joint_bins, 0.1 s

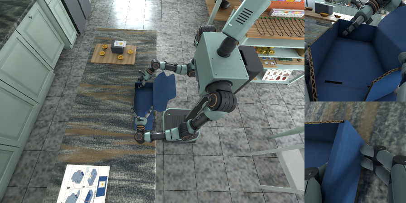R joints -7 -3 110 28 -67 77, 508 -117 905, 57 46 -68, 28 -89 -36, 14, tips 0 -15 144, 12 16 145, -12 16 145. L joints 12 13 67 98 -94 -2, 469 109 946, 0 -100 -6, -99 -1 14, 126, tips 0 78 144, 12 -80 144, -12 -78 146. Torso joints 793. Base. Camera 411 538 1910, -2 -45 -89, -100 -2 3

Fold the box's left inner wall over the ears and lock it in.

129 128 130 128 125 129 53 128 125 129 128 131 128 128 131 128 128 128 128 128 128 128 255 128 128 128 128 128 128 128 128 128 128 128 128 128
